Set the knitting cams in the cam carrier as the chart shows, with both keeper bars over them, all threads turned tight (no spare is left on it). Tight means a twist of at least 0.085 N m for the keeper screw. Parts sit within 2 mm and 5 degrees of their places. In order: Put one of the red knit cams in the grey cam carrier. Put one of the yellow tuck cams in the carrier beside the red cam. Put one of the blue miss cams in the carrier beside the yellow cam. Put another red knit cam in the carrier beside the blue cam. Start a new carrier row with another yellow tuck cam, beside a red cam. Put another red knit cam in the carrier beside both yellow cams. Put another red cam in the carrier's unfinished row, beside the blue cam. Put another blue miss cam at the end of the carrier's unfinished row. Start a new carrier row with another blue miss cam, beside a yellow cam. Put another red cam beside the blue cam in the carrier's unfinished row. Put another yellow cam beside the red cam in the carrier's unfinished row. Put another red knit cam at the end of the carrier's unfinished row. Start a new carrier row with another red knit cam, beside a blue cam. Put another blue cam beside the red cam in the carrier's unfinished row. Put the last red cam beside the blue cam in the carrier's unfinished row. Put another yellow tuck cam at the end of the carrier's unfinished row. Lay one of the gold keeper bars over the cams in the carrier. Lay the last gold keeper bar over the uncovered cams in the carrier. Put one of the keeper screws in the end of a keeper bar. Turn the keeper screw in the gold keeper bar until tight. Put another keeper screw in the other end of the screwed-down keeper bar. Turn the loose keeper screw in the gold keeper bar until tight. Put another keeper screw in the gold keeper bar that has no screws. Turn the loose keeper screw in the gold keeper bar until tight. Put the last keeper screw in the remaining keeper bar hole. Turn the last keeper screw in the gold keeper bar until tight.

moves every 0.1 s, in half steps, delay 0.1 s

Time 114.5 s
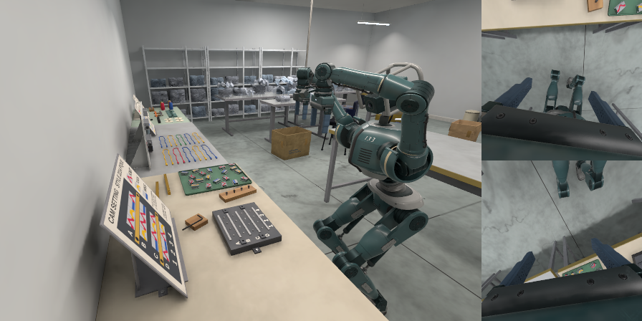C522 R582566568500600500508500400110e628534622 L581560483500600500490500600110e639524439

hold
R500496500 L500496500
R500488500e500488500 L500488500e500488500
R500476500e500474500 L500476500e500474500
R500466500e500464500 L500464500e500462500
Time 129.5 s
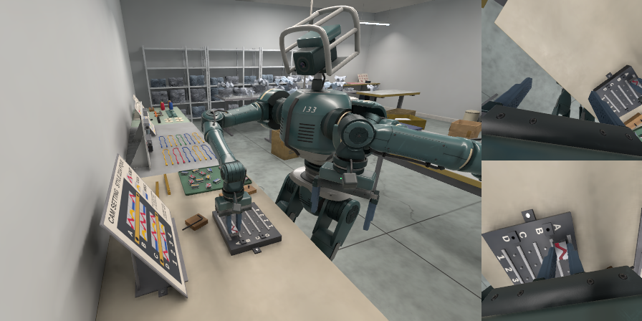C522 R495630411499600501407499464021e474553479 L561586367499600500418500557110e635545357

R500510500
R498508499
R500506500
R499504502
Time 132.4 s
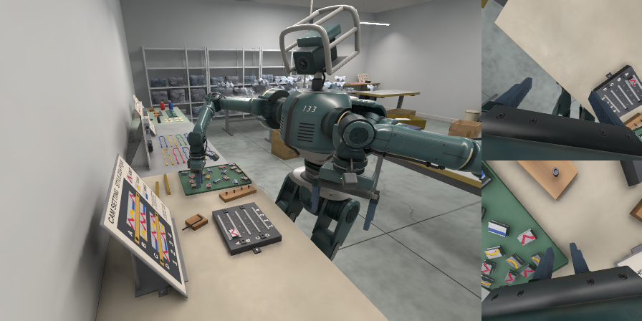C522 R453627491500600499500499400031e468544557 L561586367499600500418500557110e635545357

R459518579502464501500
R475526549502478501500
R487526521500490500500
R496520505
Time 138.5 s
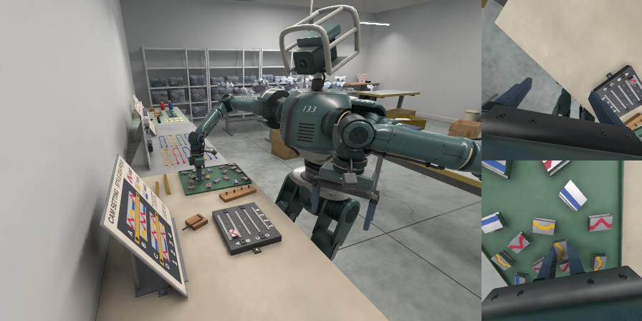C522 R448636522500600500532500405021e484548579 L561586367499600500418500557110e635545357

R525452445500524500500
R538474410500538500500e454484455 Le500502500
R547490385500548500500e435480428
R550496375500554500500e429484409
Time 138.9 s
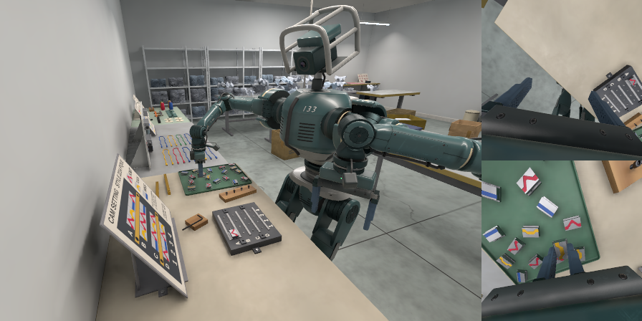C522 R453626510500600500515500401021e481546575 L561586367499600500418500557110e635545357

R557500372499556497500e432490395
R557502372498556499500
R555502371498556499500
R554500370498556499500
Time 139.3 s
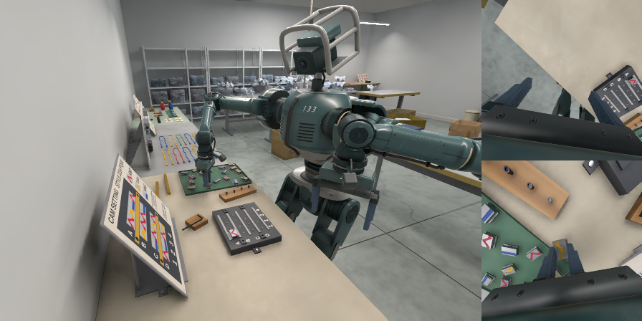C522 R465626483499600501474500403021e466544552 L561586367499600500418500557110e635545357

R554498370498558499500e474506363
R555500371498558499500e487508363
R554500368498556499500e499512363
R555500371498556499500e513514365
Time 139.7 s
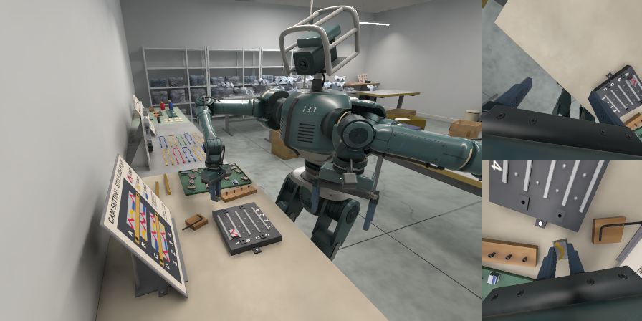C522 R477626454499600501437500423021e460546523 L561586367500600500418500557110e635546357

R552498374498556499500e525514373
R547500383500552500500
R535502413500538500500
R522508446498524499500
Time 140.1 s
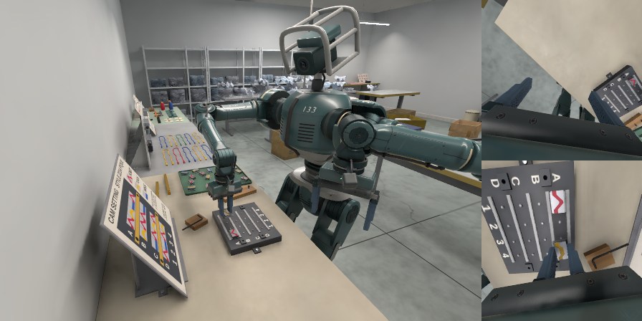C522 R489626425499600501410500457021e467549490 L561586367499600500418500557110e635545357

R508512475498512499500
R500514494
hold
hold
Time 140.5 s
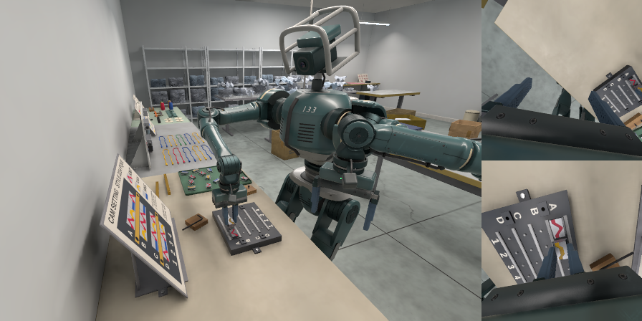C522 R491628420499600501407500464021e469551488 L561586367499600500418500557110e635545357

R500500500
hold
hold
R500504500
R498510499
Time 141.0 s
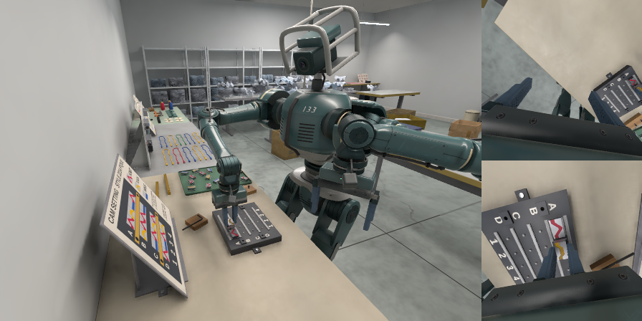C522 R491629420499600500407500464021e469551488 L561586367499600500418500557110e635545357

R498514499
R501516498
R503514499
R500510500
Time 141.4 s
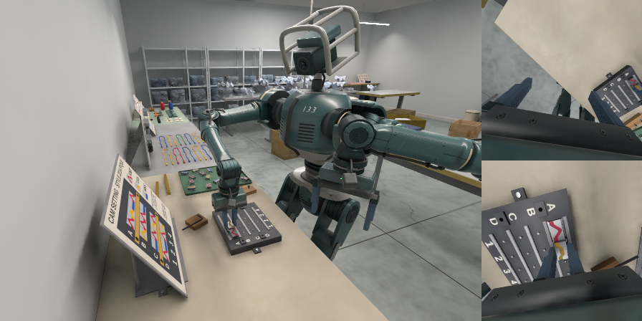C522 R491632420499600501407500464021e469553487 L561586367499600500418500557110e635545357

R500508500
R500506500
hold
hold
hold
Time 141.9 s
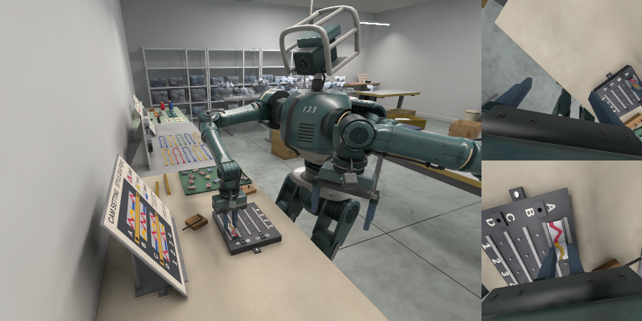C522 R491633420499600501407499464021e469554487 L561586367499600500418500557110e635545357

R500502500500500500510
R500502500500500500505
hold
hold
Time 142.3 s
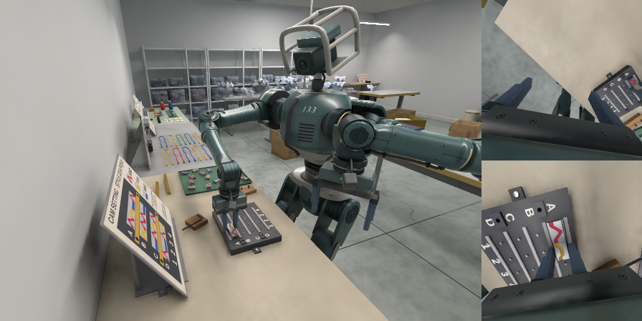C522 R491634420499600501407499464026e469554487 L561586367499600500418500557110e635545357

R500494500
R500484500
R498474506500498500500
R497470514500492500500
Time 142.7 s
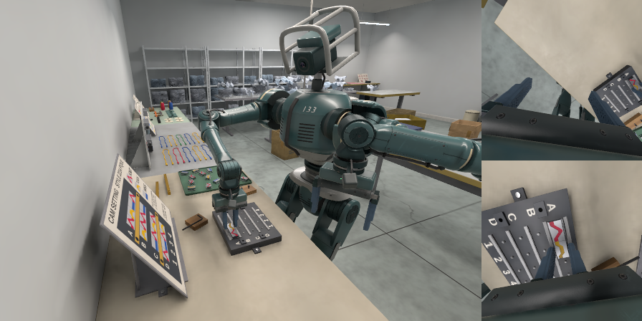C522 R491631420499600501407499464026e469553487 L561586367499600500418500557110e635545357

R491478541500474500500
R482490580500450500500
R477498615500432500508
R473500632498422499500e469478625
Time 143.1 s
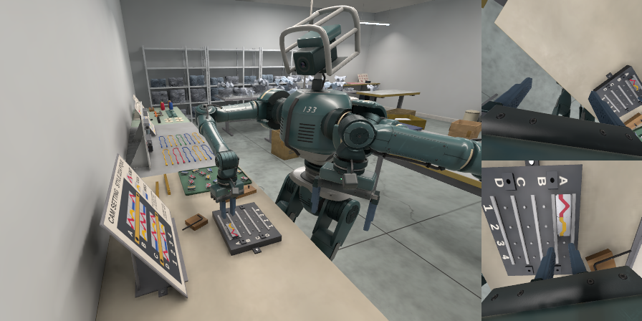C522 R488628433499600500420499440026e465550496 L561586367499600500418499557110e635545357

R470500640500416500500e481474633
R472500642500414500500
R472500642500414500500
R472502642502412501500
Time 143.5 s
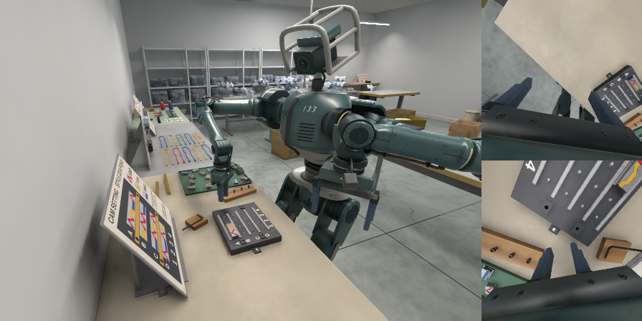C522 R482627463500600499470499404034e460545525 L561586367499600500418499557110e635545357

R472502642502414501500
R471500638502416501500
R472500636501418503500
R471502632501422503500
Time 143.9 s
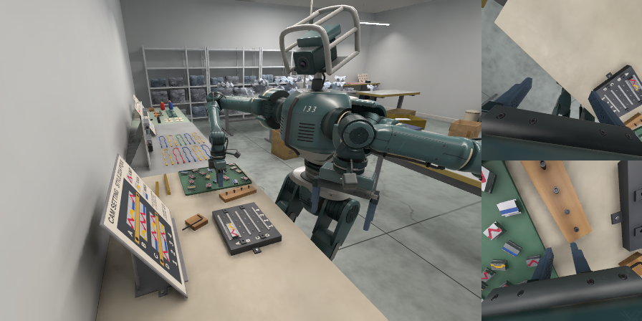C522 R476627493500600499534499406034e469544559 L561586367499600500418499557110e635545357

R474506622504428501500
R479516601504440501500
R484524573504456501500
R491528539502478501500
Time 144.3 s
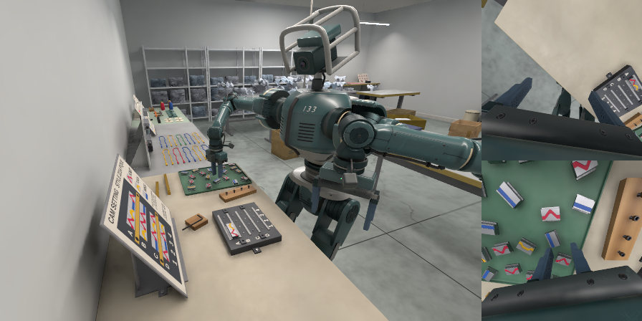C522 R472629517500600499574499433034e490548583 L561586367499600500418499557110e635545357

R496522513502492501500
R499512504
hold
hold
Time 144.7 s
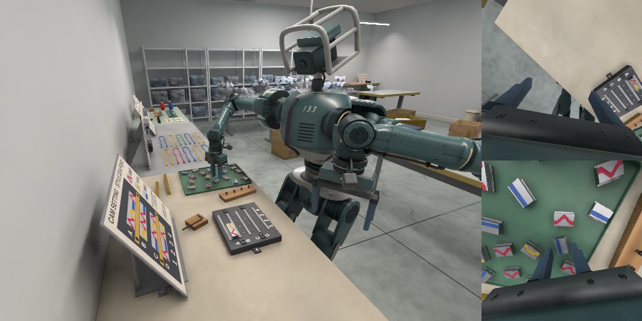C522 R471633520500600500579500438034e492549585 L561586367499600500418500557110e635545357

R498510499500500500500
R496520499500498500500
R498524499
R499522502500498500500
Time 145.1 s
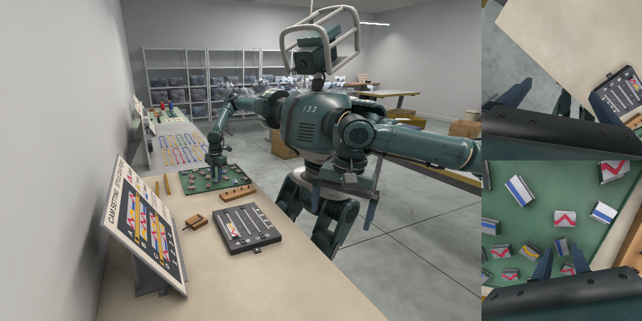C522 R470636520500600500579500439034e491549585 L561586367499600500418500557110e635545357

R500514500e499506497
hold
hold
R500498500500500500478
